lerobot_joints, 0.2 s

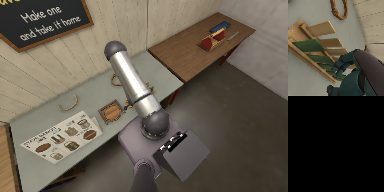R joints 6 72 -1 125 32 -52 -36, 360 -126 153, -21 -47 -86, 98 -15 -16, 28, tips 15 25 124, 24 68 125, 6 68 125, -10 40 66, -21 39 59. Torso joints 967. Base. Camera -6 114 1034, 37 -29 -88, -61 -79 0
{"j1.pos": 5.6, "j2.pos": 71.8, "j3.pos": -0.6, "j4.pos": 125.0, "j5.pos": 31.5, "j6.pos": -51.9, "j7.pos": -36.5, "grip.pos": 29, "thumb_x.pos": 15.1, "thumb_y.pos": 25.2, "thumb_z.pos": 124.5, "index_x.pos": 23.6, "index_y.pos": 68.2, "index_z.pos": 125.5, "middle_x.pos": 6.0, "middle_y.pos": 67.8, "middle_z.pos": 125.4, "ring_x.pos": -9.9, "ring_y.pos": 39.9, "ring_z.pos": 66.3, "little_x.pos": -21.5, "little_y.pos": 38.9, "little_z.pos": 59.3, "t1.pos": 967.0, "forward.pos": 0.0, "left.pos": 0.0, "turn_left.pos": 0.0}

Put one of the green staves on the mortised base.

{"j1.pos": 1.7, "j2.pos": 72.9, "j3.pos": -0.4, "j4.pos": 124.6, "j5.pos": 26.0, "j6.pos": -56.8, "j7.pos": -30.5, "grip.pos": 29, "thumb_x.pos": 15.2, "thumb_y.pos": 25.1, "thumb_z.pos": 124.5, "index_x.pos": 23.8, "index_y.pos": 68.3, "index_z.pos": 124.7, "middle_x.pos": 6.0, "middle_y.pos": 68.0, "middle_z.pos": 125.5, "ring_x.pos": -9.3, "ring_y.pos": 40.0, "ring_z.pos": 66.0, "little_x.pos": -21.0, "little_y.pos": 38.9, "little_z.pos": 59.9, "t1.pos": 966.0, "forward.pos": -0.1, "left.pos": -0.1, "turn_left.pos": 0.0}
